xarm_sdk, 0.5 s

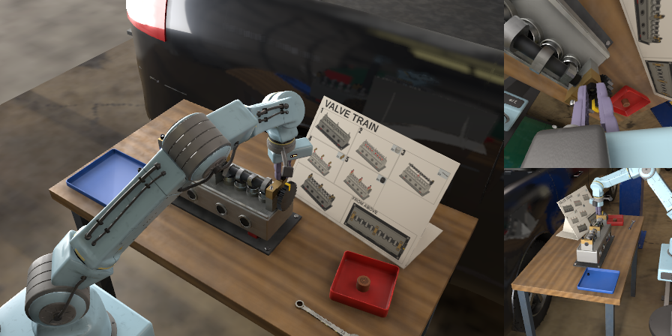R 618 -163 191, 0 0 -100, 81 -58 0, 12. Base. Camera -224 -666 1030, 63 44 -64, 57 -82 0
arm.set_servo_cartesian([617.9, -163.0, 191.5, 179.9, 0.1, 54.2])
arm.set_gripper_position(140)
base.move(0.0, 0.0, 0.0)

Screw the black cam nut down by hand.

arm.set_servo_cartesian([624.3, -161.0, 191.3, 179.9, 0.1, -6.4])
arm.set_gripper_position(1)
base.move(0.0, -0.1, 0.0)
